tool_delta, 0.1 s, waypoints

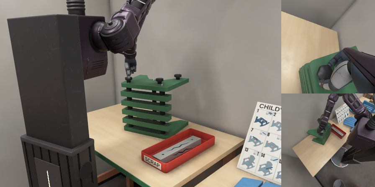R -74 247 1267, 2 97 -26, -10 26 96, 19, tips 11 17 104, 13 61 105, 5 37 53, -9 34 48, -18 34 44. Base. Camera 1290, -1 26 97, 100 4 0

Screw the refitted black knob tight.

R500500500500518571485t504514497i502486497m500500500r500501499l500500500 B500500500
